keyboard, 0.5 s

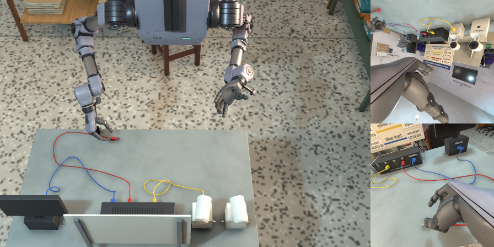R -346 1545 1054, 69 72 -9, -40 27 -87, 16, tips 15 25 124, 22 67 126, 5 43 74, -11 40 66, -27 38 60. L 206 1270 1011, 10 -50 -86, 82 -45 35, 96, tips 15 12 123, 26 -105 124, 5 -106 125, -16 -106 122, -40 -102 103. Base. Camera 1605, 1 81 59, 100 -1 0

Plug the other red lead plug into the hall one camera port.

R> a5 f10 w23 k5 q5 j6
